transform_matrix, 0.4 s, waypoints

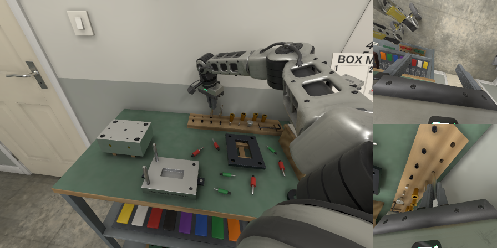R 512 -549 87, -1 -29 -96, 100 -3 0, 11. L 335 260 223, 0 0 -100, 72 69 0, 110. Base. Head -40 36. Camera 107 -55 440, 62 -51 -59, -64 -77 0
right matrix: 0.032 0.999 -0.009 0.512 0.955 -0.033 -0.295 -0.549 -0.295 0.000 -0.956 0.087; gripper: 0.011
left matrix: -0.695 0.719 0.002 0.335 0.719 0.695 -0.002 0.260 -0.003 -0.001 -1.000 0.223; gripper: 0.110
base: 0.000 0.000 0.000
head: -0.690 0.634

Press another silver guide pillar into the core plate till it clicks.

right matrix: 0.032 0.999 -0.009 0.486 0.955 -0.033 -0.295 -0.502 -0.295 0.000 -0.955 0.117; gripper: 0.000
left matrix: -0.695 0.719 0.002 0.335 0.719 0.695 -0.002 0.260 -0.003 0.000 -1.000 0.223
